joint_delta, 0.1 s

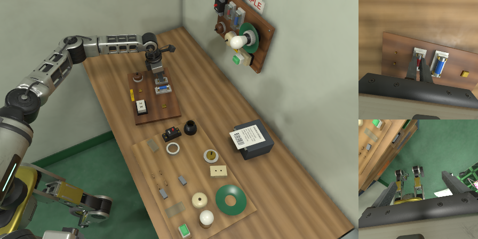R joints 149 45 -117 106 -48 97 -126, 352 -197 331, 0 0 -100, 0 -100 0, 110. L joints 57 82 -61 68 -93 76 3, 408 616 47, 15 4 -99, 31 -95 0, 9. Torso joints 350. Base. Camera 576 -224 933, -6 57 -82, 100 9 -1

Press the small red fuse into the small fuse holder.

R499497500498501500500500 L494497497495502493497491
